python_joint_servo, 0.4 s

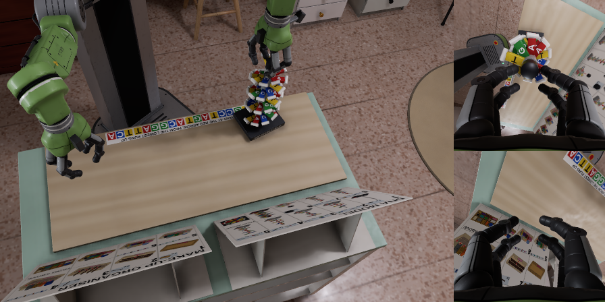R joints 37 -23 91 45 124 145 -6, 412 -439 262, 5 0 -100, -3 100 0, 33, tips 19 -24 146, 18 24 147, -18 24 147, -18 -24 146. L joints -16 1 81 32 118 151 -58, 531 64 292, -1 0 -100, 98 -21 -1, 35, tips 18 26 147, 18 -25 146, -18 -25 146, -18 25 146. Torso joints 826. Base. Camera 907 -552 1063, -30 40 -87, 73 69 6
right.servo_j([0.650, -0.393, 1.581, 0.788, 2.173, 2.524, -0.100])
right.gripper.move(0.033)
right.move_thumb(0.019, -0.024, 0.146)
right.move_index(0.018, 0.024, 0.147)
right.move_middle(-0.018, 0.024, 0.147)
right.move_ring(-0.018, -0.024, 0.146)
left.servo_j([-0.286, 0.022, 1.407, 0.553, 2.056, 2.628, -1.011])
left.gripper.move(0.035)
left.move_thumb(0.018, 0.026, 0.147)
left.move_index(0.018, -0.025, 0.146)
left.move_middle(-0.018, -0.025, 0.146)
left.move_ring(-0.018, 0.025, 0.146)
torso.move(0.826)
base.move(0.000, 0.000, 0.000)

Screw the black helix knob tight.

right.servo_j([0.651, -0.394, 1.596, 0.779, 2.164, 2.534, -0.109])
right.move_index(0.018, 0.024, 0.146)
left.servo_j([-0.271, 0.097, 1.351, 0.535, 2.060, 2.621, -0.154])
left.gripper.move(0.034)
left.move_thumb(0.018, 0.024, 0.147)
left.move_index(0.018, -0.024, 0.146)
left.move_middle(-0.018, -0.024, 0.146)
left.move_ring(-0.018, 0.023, 0.146)
torso.move(0.822)
